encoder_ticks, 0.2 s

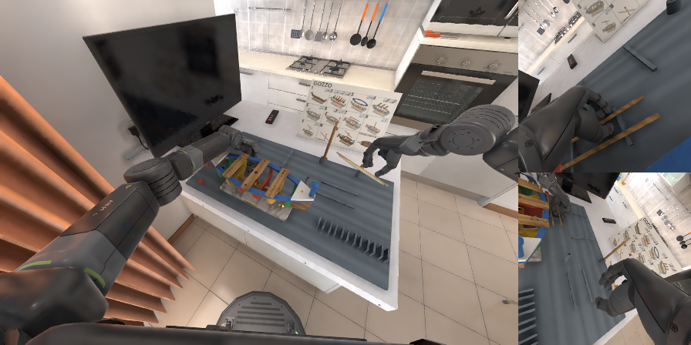R joints 85 76 -77 114 79 -63 22, 451 -323 1114, 0 0 -100, 95 31 0, 24, tips 15 28 124, 23 66 125, 7 66 126, -10 40 66, -21 39 59. L joints 71 10 -79 39 71 -43 2, 678 74 919, 0 0 -100, -89 46 0, 18, tips 15 -30 124, 24 -63 125, 6 -63 125, -10 -40 66, -21 -39 60. Torso joints 393. Base. Head 3 47. Camera 72 2 1485, 68 4 -73, 5 -100 0
3012,2917,1171,3349,2946,1332,2302,24,15,28,124,23,66,125,7,66,126,-10,40,66,-21,39,59,2855,2164,1154,2493,2855,1559,2071,18,15,-30,124,24,-63,125,6,-63,125,-10,-40,66,-21,-39,60,393,0,0,2048,2080,2582

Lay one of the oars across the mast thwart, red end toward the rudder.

3012,2917,1171,3349,2946,1332,2302,24,15,28,124,24,67,126,6,66,126,-10,40,65,-21,39,59,2855,2164,1154,2493,2855,1559,2071,11,15,-34,124,24,-58,125,6,-59,125,-10,-40,66,-21,-39,60,393,0,0,2048,2079,2581
